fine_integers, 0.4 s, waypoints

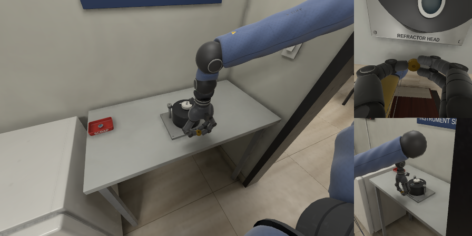R 549 -225 57, 0 0 -100, 19 -98 0, 19, tips 0 -22 158, 15 19 160, -15 21 160. Base. Head -13 43. Camera 136 -25 570, 71 -17 -68, -23 -97 0
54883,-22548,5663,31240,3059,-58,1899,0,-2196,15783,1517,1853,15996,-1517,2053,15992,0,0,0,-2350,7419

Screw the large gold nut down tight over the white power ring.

59115,-22152,13575,30278,8302,-79,318,0,-1547,15484,1517,1202,15696,-1517,1243,15699,1,0,-2,-2345,7419
